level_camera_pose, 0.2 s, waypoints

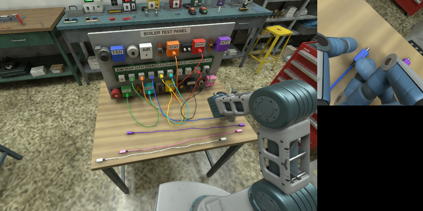R 406 656 491, 54 76 37, 27 25 -93, 6, tips 0 -39 157, -23 0 98, 0 -14 135, -2 0 151. Base. Head 9 50. Camera 696, 0 76 65, 100 0 0
R602664373554576537527525407006t500500500i500500500m500500500r500500500 B500500500 E500500

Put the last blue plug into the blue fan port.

R602664373554576536527525407010m500504505r504500497
